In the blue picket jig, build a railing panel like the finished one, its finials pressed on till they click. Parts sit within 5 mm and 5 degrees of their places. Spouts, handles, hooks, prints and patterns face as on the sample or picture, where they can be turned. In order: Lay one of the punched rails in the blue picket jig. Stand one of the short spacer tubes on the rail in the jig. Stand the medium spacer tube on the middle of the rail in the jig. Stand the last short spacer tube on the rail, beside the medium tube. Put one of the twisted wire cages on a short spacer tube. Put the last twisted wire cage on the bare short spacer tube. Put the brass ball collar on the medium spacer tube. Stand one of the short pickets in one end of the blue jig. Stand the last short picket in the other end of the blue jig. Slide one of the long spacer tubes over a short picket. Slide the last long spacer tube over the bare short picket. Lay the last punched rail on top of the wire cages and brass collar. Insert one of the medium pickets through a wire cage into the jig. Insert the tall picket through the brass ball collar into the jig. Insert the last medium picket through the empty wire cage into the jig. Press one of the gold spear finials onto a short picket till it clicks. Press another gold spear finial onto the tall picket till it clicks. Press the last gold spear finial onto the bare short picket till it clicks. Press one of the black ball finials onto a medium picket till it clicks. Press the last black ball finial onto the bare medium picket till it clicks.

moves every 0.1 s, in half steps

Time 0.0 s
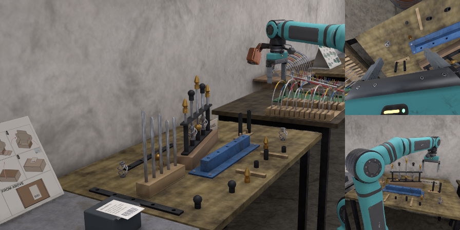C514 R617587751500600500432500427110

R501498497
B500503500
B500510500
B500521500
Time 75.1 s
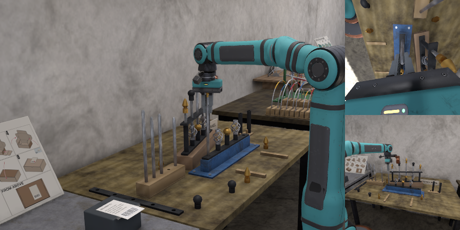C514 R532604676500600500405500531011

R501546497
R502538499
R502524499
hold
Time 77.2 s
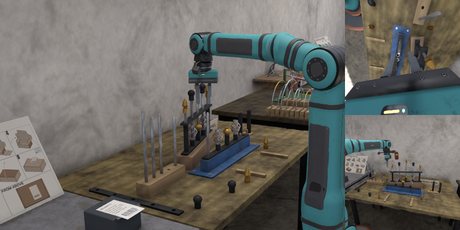C514 R529594675500600500401500515030

R402468453500452500500
R394472449500452500500
R397480451498452501500
R402490455498452501500
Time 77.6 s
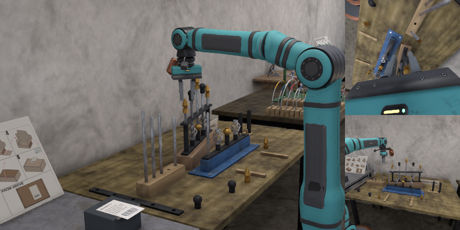C514 R510588666501600501401501484030

R423512464499454503500
R447538474501456502500
R473554485501464502500
R488556492
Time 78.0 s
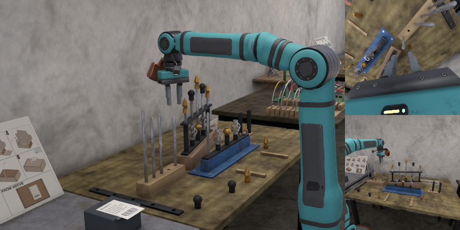C514 R499592661500600501409501459030

R497544497498490501500
R499526498
hold
R502502499
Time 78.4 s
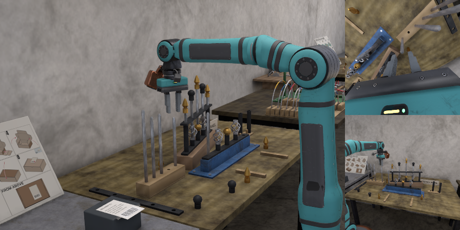C514 R498599661500600500411500455030

hold
hold
hold
R501516497
R503534497
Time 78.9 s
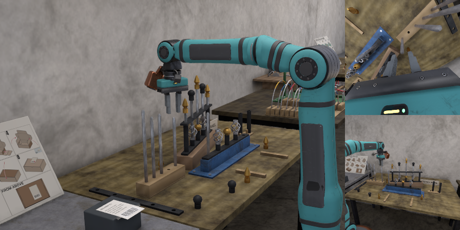C514 R498600661500600500411500455030

R503554497
R504558499
R502552499
R502540499
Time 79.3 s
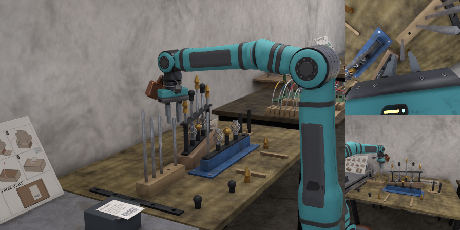C514 R499610661500600500411500455030

R502524499
R502512499
hold
hold
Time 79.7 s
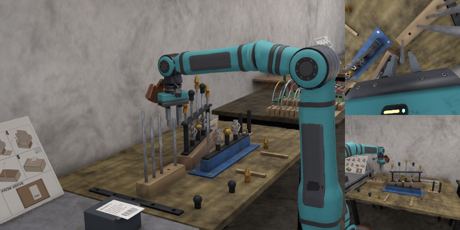C514 R499612661500600500411500455030

hold
R501498497500500500470
hold
hold
hold
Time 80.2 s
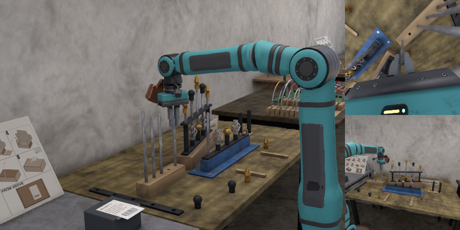C514 R499612661500600500411500455011

R502498499
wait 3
R502476499
R502452499
R502428499
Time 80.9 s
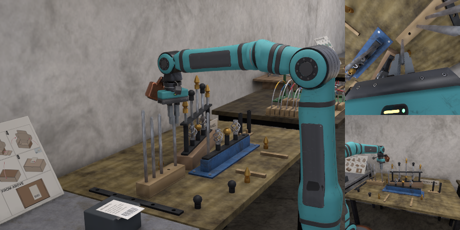C514 R499610661500600500411500455011

R504412499501498502500
R513400495501494502500
R530390490500492500500
R563400479500490500500
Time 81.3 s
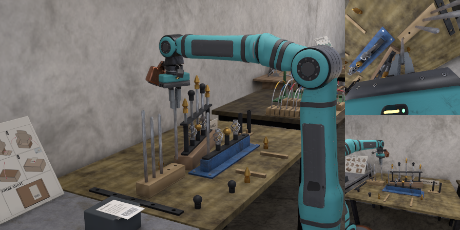C514 R501592660500600500412500452011

R593420474500488500500
R618448473500488500500
R630466481502488499500
R633474499502486499500
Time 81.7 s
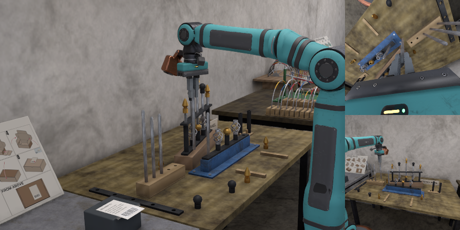C514 R520583657500600500416500446011

R631476521500486500500
R621474551500486500500
R609472575500486500500
R594470596502488499500
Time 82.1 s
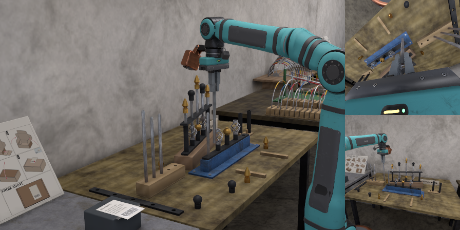C514 R538580663499600500420499440011

R580470610501488497500
R571472618501488497500
R562472624499488498500
R558472625500488500500
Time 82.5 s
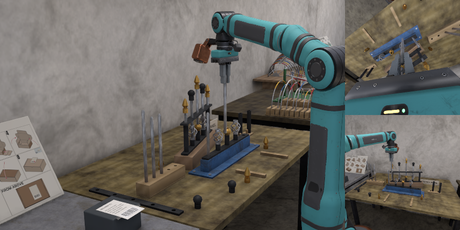C514 R550575682500600500425500434011

R556470626500490500500
R556472626502490499500
R556472626502490499500
R556472626502488499500
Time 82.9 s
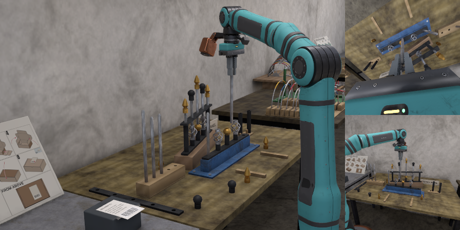C514 R561570706500600500429500429011

R558472623500488500500
R558476623500488500500
R558484623500488500500
R555502622502488499500
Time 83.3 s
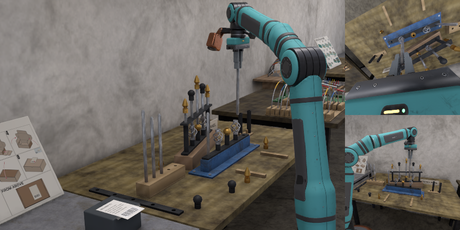C514 R570567727499600500435499424011

R553524617502486499500
R546558600502486499500
R538584580500484500500
R525604552499486498500
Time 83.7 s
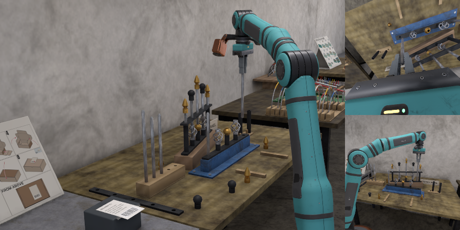C514 R577575743500600500440500420011

R514608531499488498500
R507592512500492500500
R503566503
R501536497
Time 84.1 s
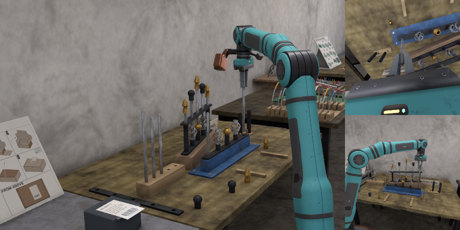C514 R579593748500600500445500416011

R500516496
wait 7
R499494496
hold
hold
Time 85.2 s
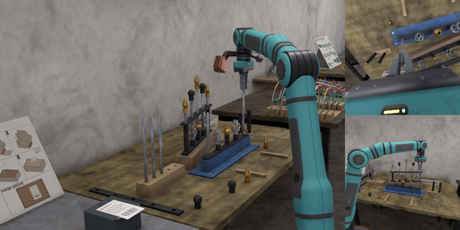C514 R579594747500600500445500416011

R501508497
R503518497502498499500
R503528497
R500528496
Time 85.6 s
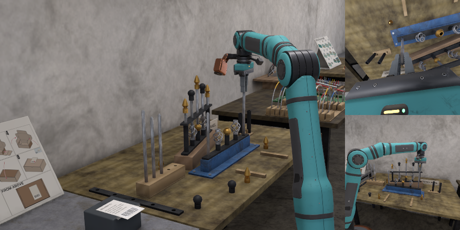C514 R579598747500600500446500416011

R500530496
R499536496
R499542498
R501548497
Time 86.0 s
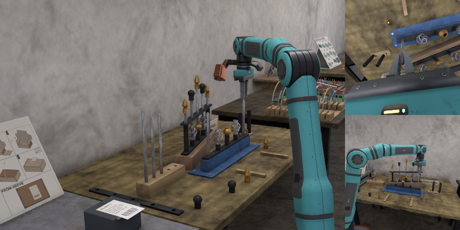C514 R579605747500600500446500416011

R501544497
R501538497
R501524497
hold
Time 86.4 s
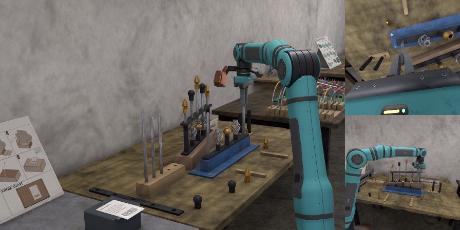C514 R579612747500600500446500416011

R499502498
hold
hold
hold
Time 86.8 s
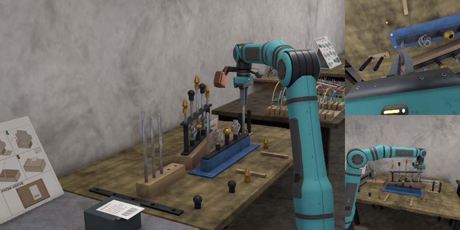C514 R579612747500600500446500416011

R500498496500500500515
hold
hold
hold
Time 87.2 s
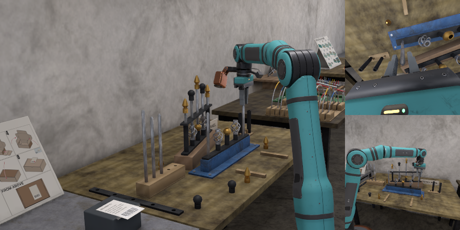C514 R579612747500600500446500416026

R499492498
R499472498
R500444500
R503410507
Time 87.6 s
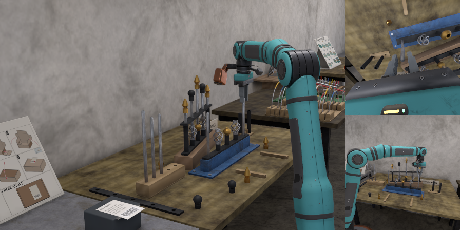C514 R579607747500600500446500416026

R508394520500500500517
R518416555
R525458591
R533504620
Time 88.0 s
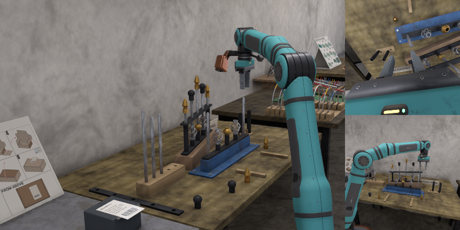C514 R581594755500600500446500416043

R534532630
R536542630
R536546628
R534546629
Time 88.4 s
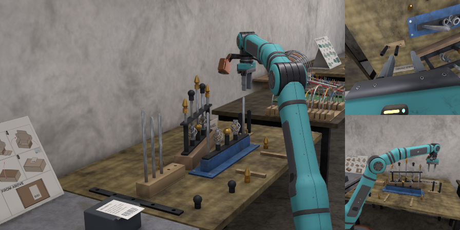C514 R588601780500600500446500416043

R536550628
R534556624
R532566614
R525584591
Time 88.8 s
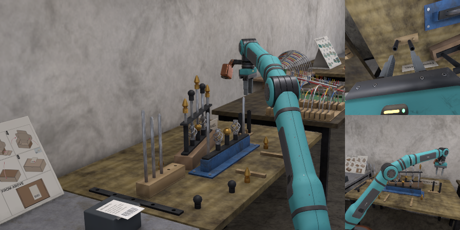C514 R592610799500600500446500416043

R518598562
R510590530
R504568511
R501540502
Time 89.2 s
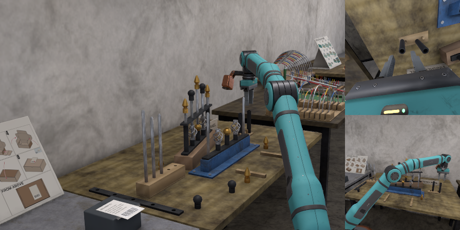C514 R595625807500600499446500416043

R499520498
hold
hold
hold
R502516495
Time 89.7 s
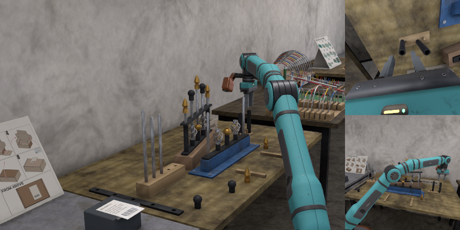C514 R595628807500600500446500416043

R503536492
R503548492
R502544495
R501528497
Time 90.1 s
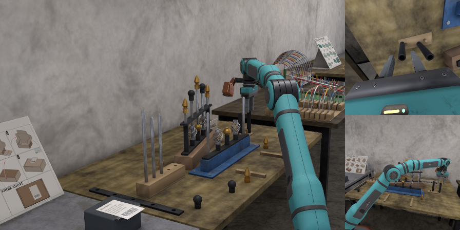C514 R595635807500600500446500416043

R501514497
hold
hold
hold
R499496496500500500460
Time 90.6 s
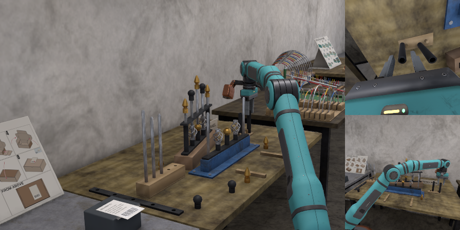C514 R595637807500600500446500416043

R499496496500500500460
R499496498500500500465
hold
R501496497
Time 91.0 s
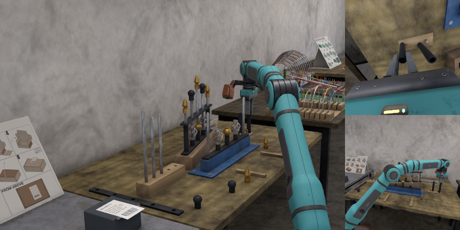C514 R595638807500600500446500416020

hold
hold
R501474497
R499450496
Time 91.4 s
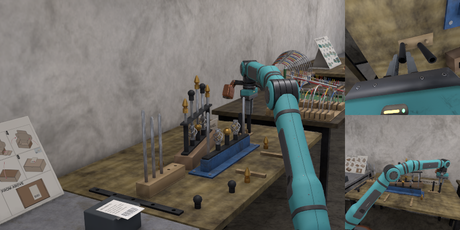C514 R595637807500600500446500416020

R498416494
R497396488
R496378480
R494372468
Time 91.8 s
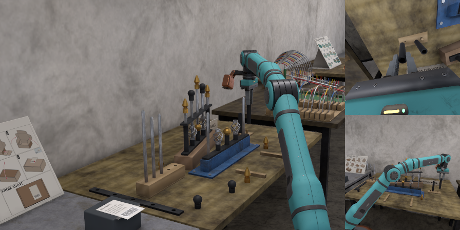C514 R595622806500600500446500416020

R487370451
R483374436
R479382420
R477392408
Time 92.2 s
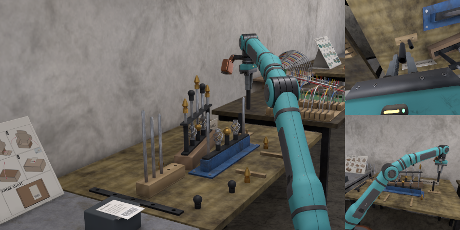C514 R592601797500600500446500416020

R474402401
R471406395
R471408393
R471410393
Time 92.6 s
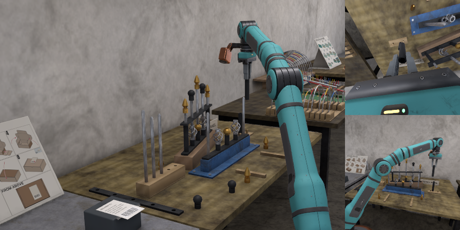C514 R588586780500600500446500416020

R473410393
R471410393
R470410391
R470418391
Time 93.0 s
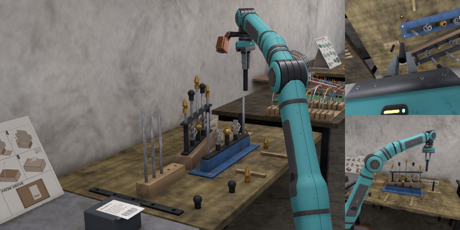C514 R584573765500600500446500416020

R474460403
R478506418
R486540448
R493544472
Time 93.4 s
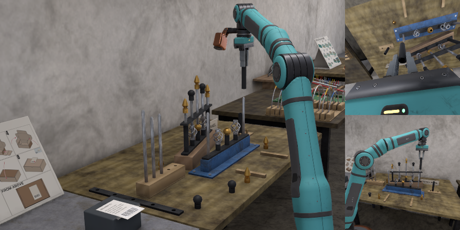C514 R579569748500600500446500416020

R498532490
R500516496
hold
hold
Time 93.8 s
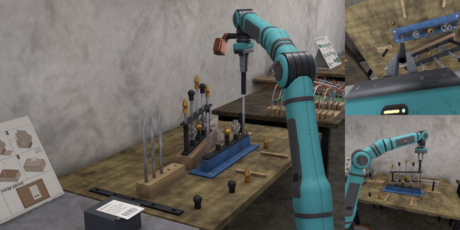C514 R579574747500600500446500416020

hold
R500510496
R500522496
R500532496
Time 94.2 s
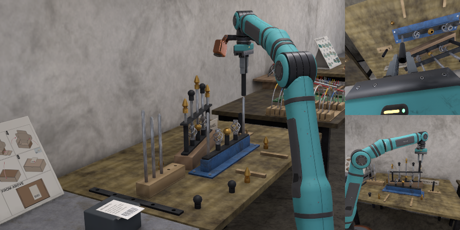C514 R579577747500600500446500416020

R500532496
R500538496
R501546497
R499564498
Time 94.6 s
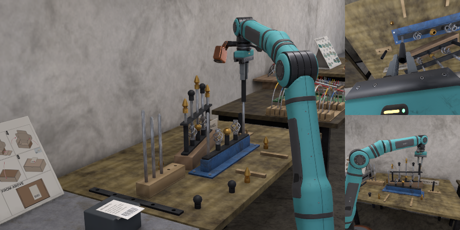C514 R579583747500600500446500416020

R499580498
R499590496
R500594496
R501594497
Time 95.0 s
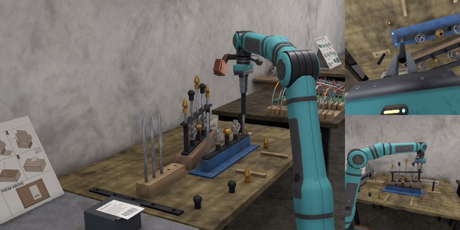C514 R579600747500600500446500416020

R501594497
R501594497
R500590496
R499578496
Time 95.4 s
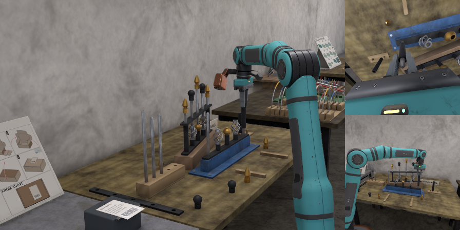C514 R579614747500600500446500416020

R499560496
R499536498
R501516497
hold
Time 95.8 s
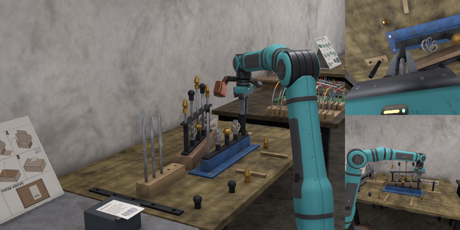C514 R579623747500600500446500416020

R501498497
hold
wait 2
R499498496500500500515
hold
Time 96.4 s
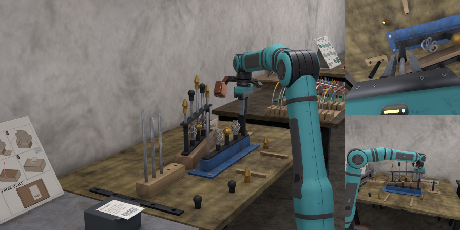C514 R579623747500600500446500416035

hold
hold
R501494497
R501474497
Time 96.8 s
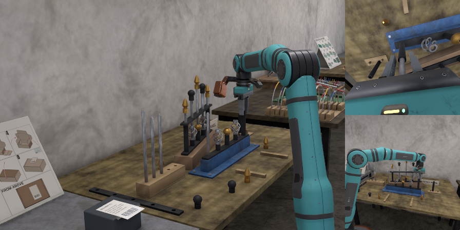C514 R579623747500600499446500416035

R501448497
R501412497
R500386500
R501372508500496500500
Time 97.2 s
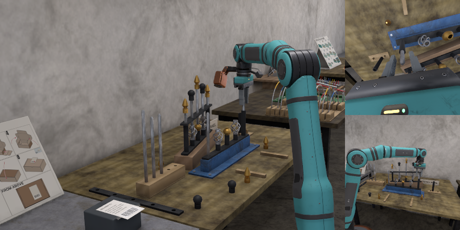C514 R579609747500600500446500416035

R501378525500492500508
R504422559500486500500
R507474594500484500500
R508524617500484500500
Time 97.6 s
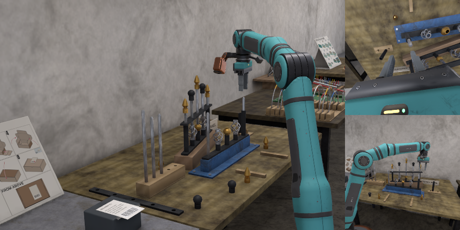C514 R580597758500600500452500412043

R509548626500486500500
R508556624500486500500
R510558623502486499500
R510564619502484499500
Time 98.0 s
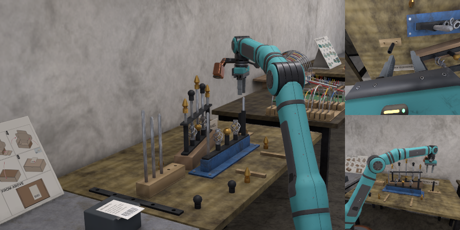C514 R581605777500600499459499409043

R509572610502484499500
R506586586500486500500
R504594559500486500500
R502582527
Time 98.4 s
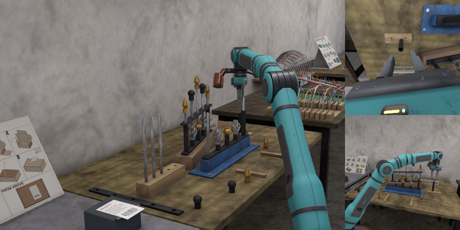C514 R582619793500600499467499406043

R501562508
R499534498
R499516498
R499504498
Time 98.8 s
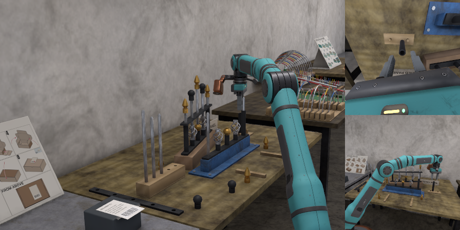C514 R582628794500600499469499405043

hold
hold
hold
R501516497
R501536497
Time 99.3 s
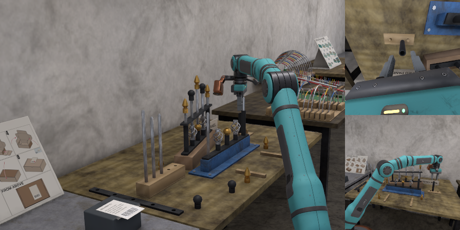C514 R582629794500600500469500405043

R501548497
R500546496
R500528496
R500516496
